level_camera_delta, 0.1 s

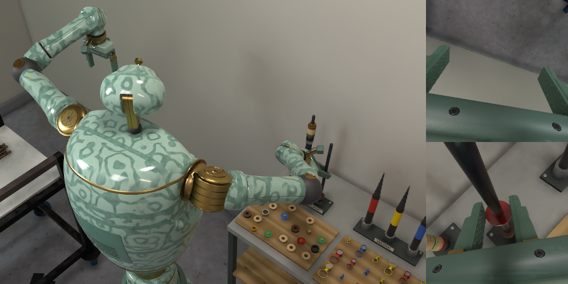R 401 1348 1234, 75 65 16, 22 -1 -98, 30. L -425 1058 1504, 0 100 0, -84 0 54, 110. Base. Camera 1536, -1 69 72, 100 1 0

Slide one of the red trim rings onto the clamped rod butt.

R499553500500500500491 L500500500 B500500500
